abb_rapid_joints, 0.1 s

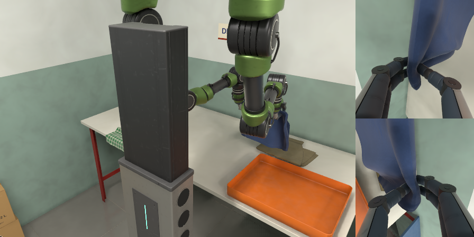R joints -10 18 89 -2 -98 10, 690 -138 1102, 76 -1 -66, 66 -1 76, 3, tips 0 -11 144, 12 8 147, -12 10 148. L joints -18 21 84 -3 -97 17, 693 61 1102, 75 -1 -66, -66 1 -75, 3, tips 0 10 143, 12 -10 148, -12 -9 147. Torso joints 843. Base. Camera -658 -560 1704, 69 58 -43, 63 -77 -2
T_ROB_R: MoveAbsJ [-9.8,18.1,88.8,-1.7,-97.9,10.2], vmax, fine, tool0;
T_ROB_R: g_MoveTo 3.0;
T_ROB_R: Set_thumb [0.0,-11.3,144.4];
T_ROB_R: Set_index [11.5,7.7,147.1];
T_ROB_R: Set_middle [-11.5,9.9,147.7];
T_ROB_L: MoveAbsJ [-18.1,21.4,84.0,-2.7,-96.5,16.7], vmax, fine, tool0;
T_ROB_L: g_MoveTo 2.5;
T_ROB_L: Set_thumb [0.0,10.0,143.4];
T_ROB_L: Set_index [11.5,-10.5,147.7];
T_ROB_L: Set_middle [-11.5,-8.8,147.1];
Set_torso [842.7];
Set_base [0.0,0.0,0.0];

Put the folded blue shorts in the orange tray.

T_ROB_R: MoveAbsJ [-9.9,18.0,89.0,-1.7,-97.9,10.2], vmax, fine, tool0;
T_ROB_R: g_MoveTo 0.4;
T_ROB_R: Set_thumb [0.0,14.8,130.0];
T_ROB_R: Set_index [11.5,-15.2,134.8];
T_ROB_R: Set_middle [-11.5,-13.9,135.5];
T_ROB_L: MoveAbsJ [-18.1,21.2,84.3,-2.7,-96.6,16.7], vmax, fine, tool0;
T_ROB_L: g_MoveTo 0.0;
T_ROB_L: Set_thumb [0.0,-13.8,130.6];
T_ROB_L: Set_index [11.5,13.8,135.4];
T_ROB_L: Set_middle [-11.5,13.0,135.8];
Set_base [-5.2,-57.2,-0.4];
